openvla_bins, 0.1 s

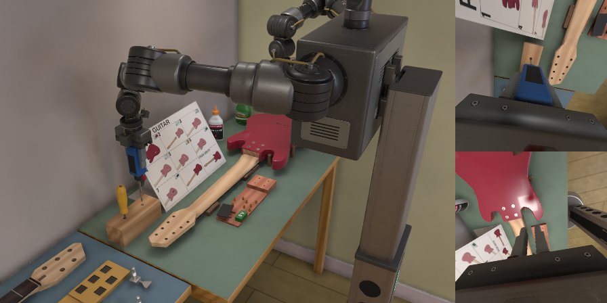R 198 -190 1663, 1 87 49, 86 25 -46, 16. L -290 33 1389, 1 87 49, 85 25 -46, 42. Base. Camera 951, -1 -87 -49

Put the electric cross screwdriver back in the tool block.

128 128 128 128 128 128 35 128 131 130 128 128 128 74 128 128 128
